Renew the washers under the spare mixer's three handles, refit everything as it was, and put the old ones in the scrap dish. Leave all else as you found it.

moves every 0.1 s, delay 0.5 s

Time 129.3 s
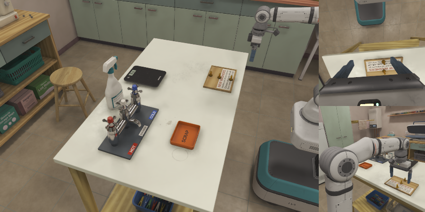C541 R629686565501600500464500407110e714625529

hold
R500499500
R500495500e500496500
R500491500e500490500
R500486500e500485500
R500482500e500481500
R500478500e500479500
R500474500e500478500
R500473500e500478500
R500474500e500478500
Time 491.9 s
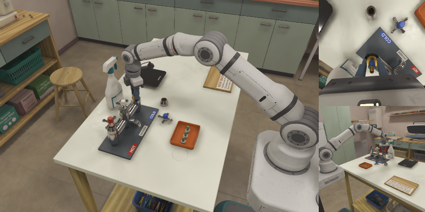C541 R469698492501600500538500407030e543608446

R499500501500554501500
R499500501500554501500
R499500501500554501500
R499500501501555501500
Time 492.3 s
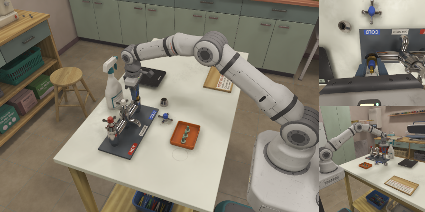C541 R469698492501600500462500407030e543608446

R499500501501555501500
R500500501501554501500
R500500501501554501500
R500500501501554501500
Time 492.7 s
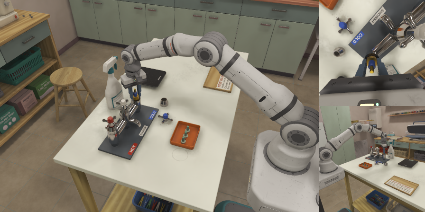C541 R469698492501600499408501460030e543608446

R500500501501552501500
R500500501501545501500
R501500501501534500500
R501500501501519500500
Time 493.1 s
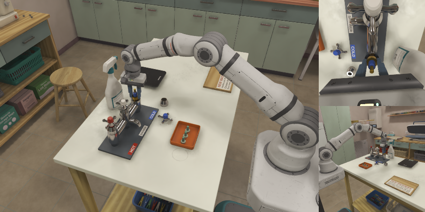C541 R469698492501600499407501536030e543609446

hold
hold
R501500501501499500513
hold
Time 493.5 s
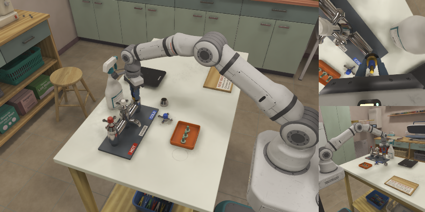C541 R469698492501600499450501587030e543609446

hold
hold
hold
R500500499500492500500
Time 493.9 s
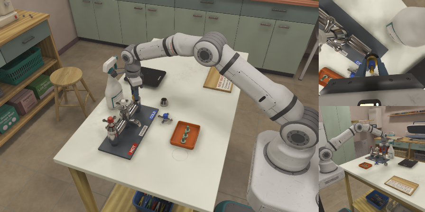C541 R469698492500600499460501592030e543608446

R500500500500480500500
R500499500500466500500
R500499500500455500500
R500500500500448500500
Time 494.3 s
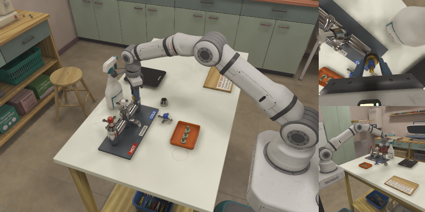C541 R469698492501600500459500591043e543608446

R500500500500446500500
R500500500500446500500
R501499500500446500500
R501499500500446500500
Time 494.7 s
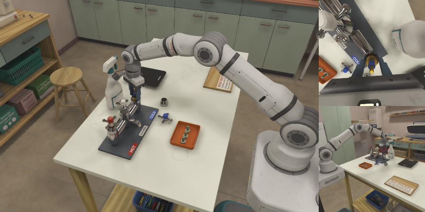C541 R469698492500600500431501572043e543608446

R500500500501446500500
R500500500501446500500
R500500499500446500500
R500499500500446500500
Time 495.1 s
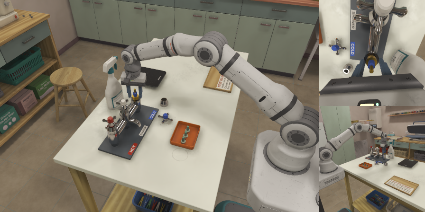C541 R469698492500600500400500504043e543608446

R500500500500445500500
R500500500501445500500
R500500500501446500500
R500499500500446499500
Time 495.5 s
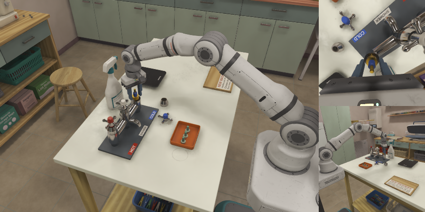C541 R469698492500600500426500433043e543608446

R500499500500446499500
R500500500500446500500
R501500500500446500500
R501500500501446500500
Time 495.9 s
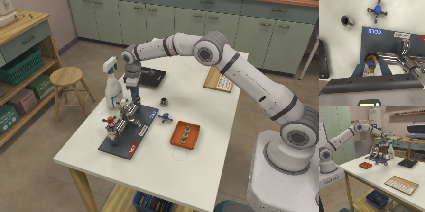C541 R469698492500600500494500400043e543608446

R500500500501446500500
R500499499500446500500
R500499500500446500500
R501500500500451500500
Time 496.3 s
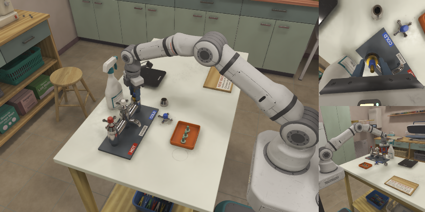C541 R469698492500600499565499424043e543608446

R501500500500460500500
R500500500500474500500
hold
R500500500500497500500
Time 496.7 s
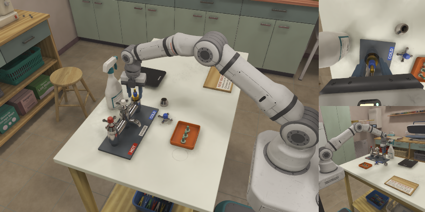C541 R469698492500600500600500492043e543608446

R500499500500500500478
hold
hold
hold
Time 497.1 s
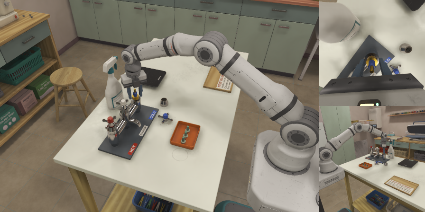C541 R469698492500600500592500540043e543608446

hold
R500500499500508500500
R500500499500520500500
R500500499500534500500
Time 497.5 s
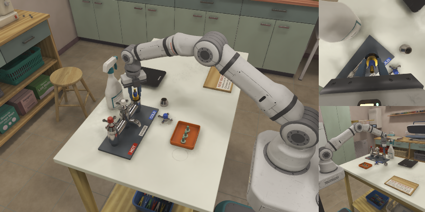C541 R469698492500600500591500540030e543608446

R500500499500545500500
R500500499500552500500
R500500499500554500500
R500500499500555501500
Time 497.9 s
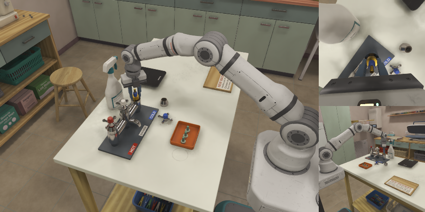C541 R469698492500600500594500533030e543608446

R499500499500555501500
R499500499500555501500
R499500500500554501500
R499500500500554501500
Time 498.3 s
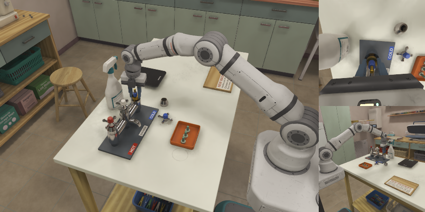C541 R469698492501600500595499470030e543608446

R499500500500554501500
R499500500500555501500
R499500500500555501500
R499500500500554501500
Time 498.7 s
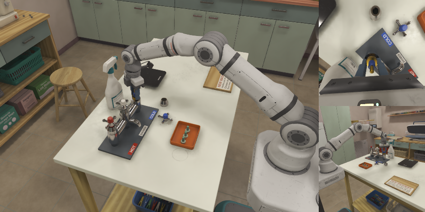C541 R469698492501600500547500412030e543608446

R499500501500554501500
R499500501500554501500
R499500501500554501500
R499500501500554501500
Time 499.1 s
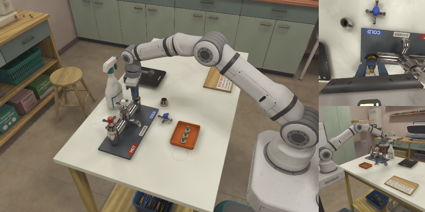C541 R469698492501600500471500404030e543608446

R499500501501555501500
R500500501501555501500
R500500501500554501500
R500500501501554501500
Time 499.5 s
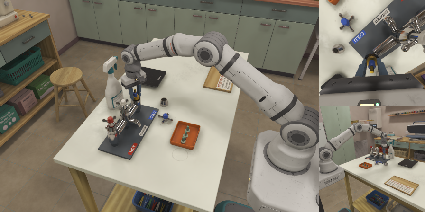C541 R469698492501600499413501451030e543608446

R500500501501554501500
R500500501501549501500
R500500501501540500500
R501500501501526500500
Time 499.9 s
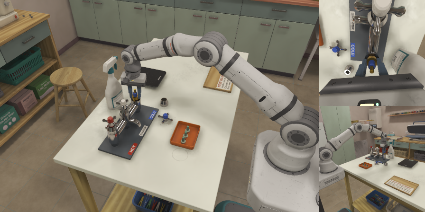C541 R469698492501600499404501527030e543608446

hold
R501500501501503500500
hold
hold
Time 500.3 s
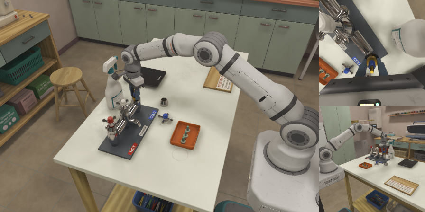C541 R469698492501600499445501584030e543608446

R501500501501499500513
hold
hold
hold
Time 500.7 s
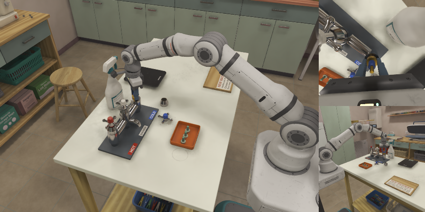C541 R469698492500600499460501592030e543608446

hold
R500500499500492500500
R500500500500480500500
R500499500500466500500
R500499500500455500500
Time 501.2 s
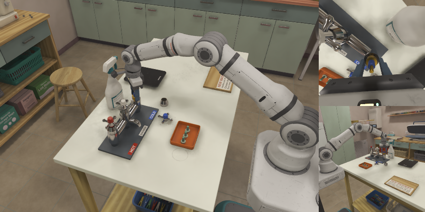C541 R469698492501600500460500592043e543608446

R500499500500449500500
R500500500500447500500
R500500500500447500500
R500500500500447500500
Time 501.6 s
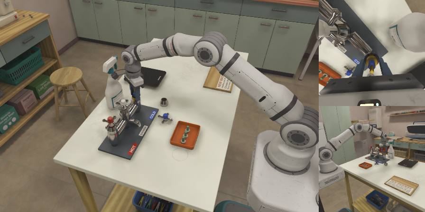C541 R469698492501600500443500582043e543608446

R500500500500447500500
R500500500500446500500
R501500500501446500500
R501499500501447500500
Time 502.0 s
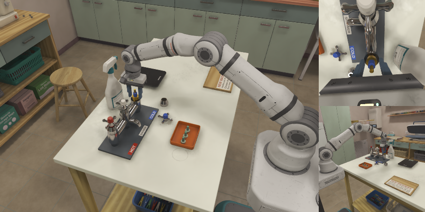C541 R469698492500600500403500524043e543608446

R500499499500452500500
R500500500500461500500
R500500500500474500500
hold
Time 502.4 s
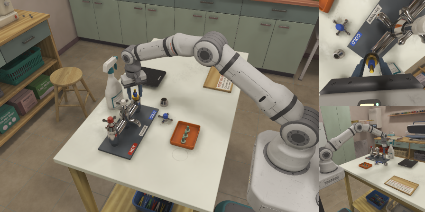C541 R469698492500600499413500450043e543608446

hold
R500500500500500500478
hold
hold
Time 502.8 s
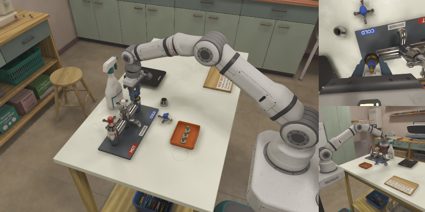C541 R469699492500600500459500409043e543608446

hold
hold
hold
hold
R500500500500508500500
